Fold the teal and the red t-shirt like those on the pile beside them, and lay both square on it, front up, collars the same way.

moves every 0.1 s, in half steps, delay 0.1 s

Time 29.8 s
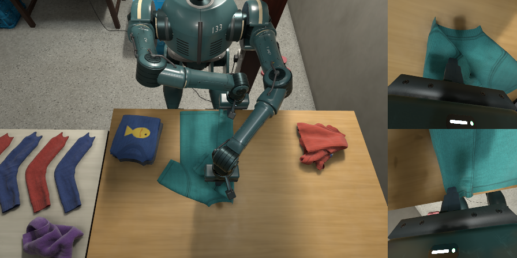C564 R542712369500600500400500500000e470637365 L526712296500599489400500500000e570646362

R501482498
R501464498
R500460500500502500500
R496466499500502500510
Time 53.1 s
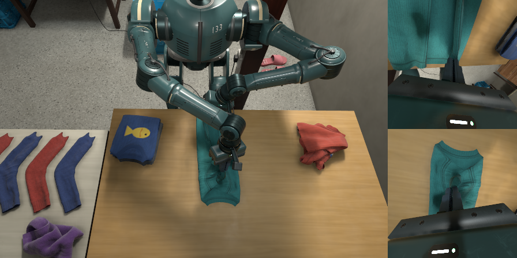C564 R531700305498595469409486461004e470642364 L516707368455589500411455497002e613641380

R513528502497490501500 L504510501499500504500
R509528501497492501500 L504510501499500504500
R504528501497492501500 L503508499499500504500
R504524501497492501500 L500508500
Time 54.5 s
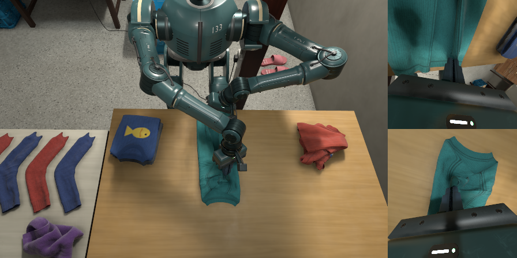C564 R534707305500594466413483453004e472645364 L516709368451587500413451497002e615643381

R506494502500500500513 L503496499500500500514
R509496504 L504496501
R511498505500500500510 L507494500500500500510
R510498507 L510496500
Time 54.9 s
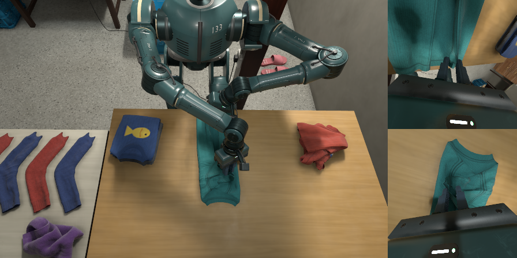C564 R536705305500594466413483453022e474645365 L517708369451587500413451497023e616643382

R508498506500500500509 L510494500500500500509
R507496504 L509494501
R505496503 L509492501
R503494502 L510490500
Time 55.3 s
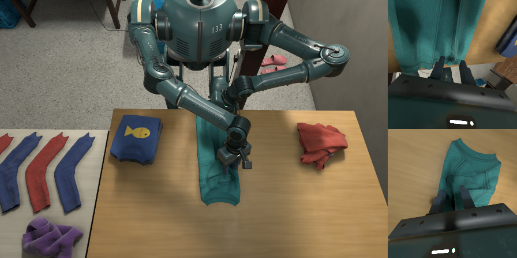C564 R537705306500594466413483453035e475645365 L519707368451587500413451497036e618643383

R502492501500500500503 L510486500500500500503
R501488498 L509482501
R498486499 L507478500
R500484500 L507474500
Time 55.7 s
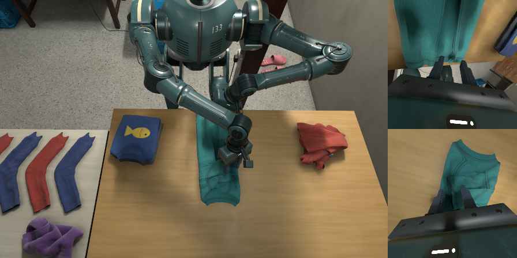C564 R538703306500594466413483453038e475643365 L521703369451587500413451497039e620642386

R500484500 L507472500
R500490500 L504482501
hold
hold
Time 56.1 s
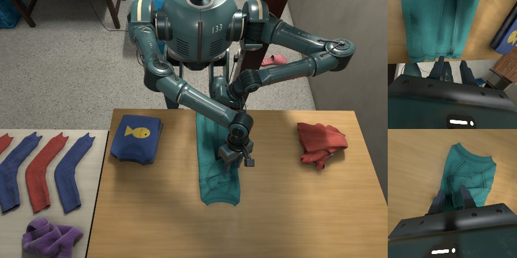C564 R538700306500594466413483453038e475642365 L522699369451587500413451497039e621641388

R489494505501504498500 L512496501498500499500
R478490507502506497500 L525492502495500497500
R472486510501508496500e463476494 L531490504494498494500e519488525
R471488514502510494497e459472496 L534492504496498492497
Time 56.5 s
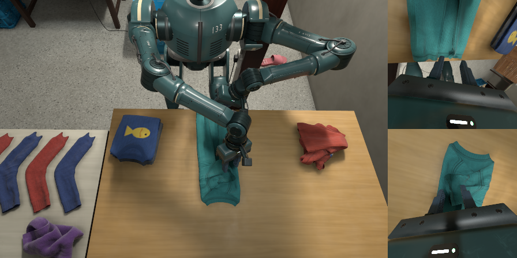C564 R535699307500594467412485455038e470640364 L526698369452588498412452498039e624640391

R467486516503510495500e456476497 L534490504496500492500
R468488519503510495496 L537490503493500493500
R468486522503510495500 L534490504493500493500
R468488526504512493500 L534492504494500491496
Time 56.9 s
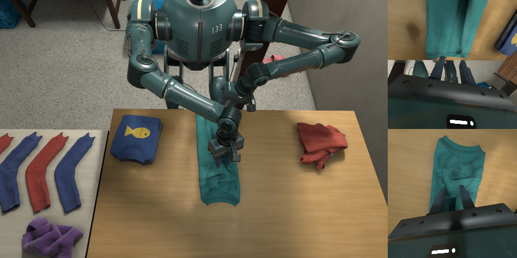C564 R529696311502595468409489461034e463636364 L532696369456590495410456499036e628639396

R467490528503512492500 L531494501494498491500
R467492531503512492496 L528494502492498490500
R469494535504512493500 L521496502492500490500
R471496539504512493500 L513498502492500490500
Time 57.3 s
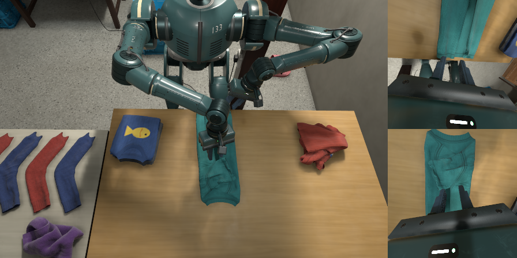C564 R522694317504595470405494469030e452632364 L539694370462592489407462500032e631639401

R473498547503512495500 L510500500494498491500
R474500557503510495500 L506500499494498491500
R471502567503508492500 L504502501494498491500
R470504576503508492500 L504502501495498489500
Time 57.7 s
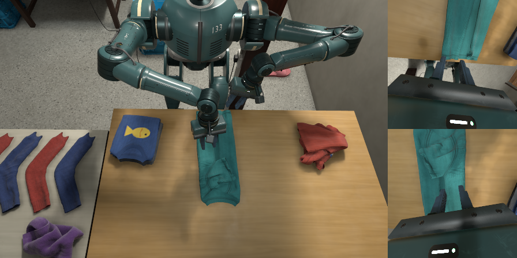C564 R515693329507596471402500478030e439628366 L542694370469594484405469501032e630637400

R473504583504510493500 L504502501495498489500
R477502584504510493500 L506504499494498491500
R478504582503508495500e470482516 L506504499494498491500e490484493
R481506579503508495500e475482515 L503504499494498491500
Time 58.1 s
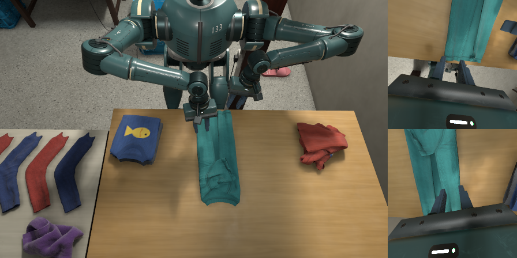C564 R510694344510596472401506484030e432626369 L542695370476595480403475501032e629636399

R483506571504508493500e479488513 L503504499494498491500
R488506560504508493500 L503506499497498491500
R493508546503508495500 L503506499496498492500
R496510534502506497500 L501508498494500494500
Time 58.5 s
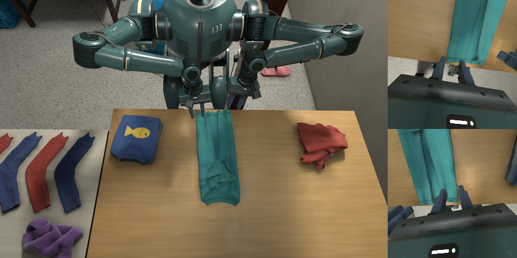C564 R507695359513596473401511490030e427623372 L543696370483596476402482500032e626633397

R499512526 L500512500498500496500
R503516521503502499500 L497516501
R505522518 L494522501
R504526515 L494526501
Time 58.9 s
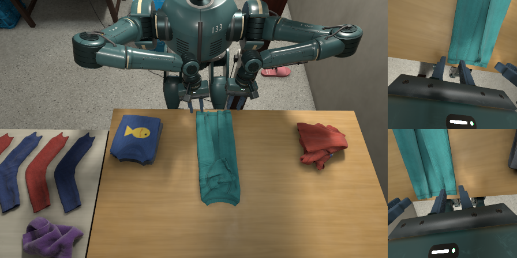C564 R506698365514596474401512493030e428624371 L543698370486596474401485500032e624632394

R505526511 L493526500
R507526507 L493526500
R508526506 L493526500
R507524504 L494524501
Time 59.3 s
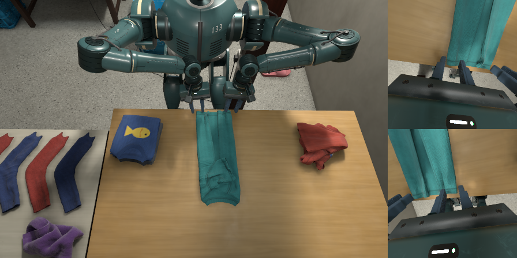C564 R508704368514596474401512494030e432627369 L542704370486596474401485500032e622635390

R504514501 L497514501
R502504501
hold
hold
R501504498 L500504500
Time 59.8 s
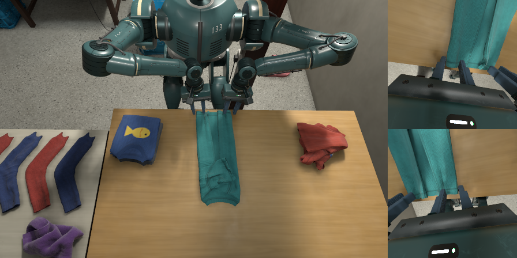C564 R509707368514596474401512494030e433628368 L541707370486596474401485500032e622636389

R501510498 L500510500
R500514500500498500500 L500514500
R499514502 L499514502
R501514503 L499512502
